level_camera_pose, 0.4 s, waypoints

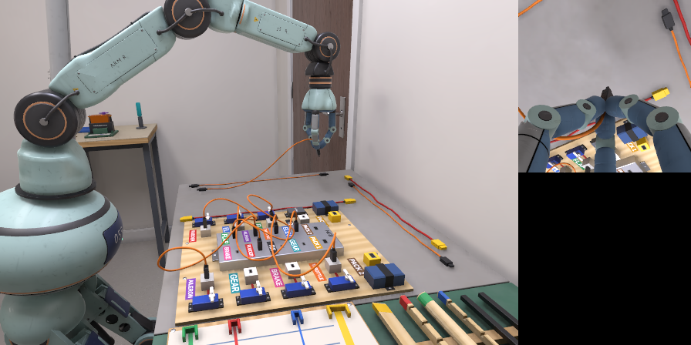R 155 227 931, -3 100 -5, 62 -2 -78, 1, tips 0 -8 146, 7 5 147, -8 5 147. Base. Camera 367, -1 31 95, 100 4 0
R539557483497600495562498422001t500500500i500500500m500500500 B500500500

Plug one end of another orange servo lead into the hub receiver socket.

R531556458498600496567499426000t500505497i498499499m501498499 B499500500
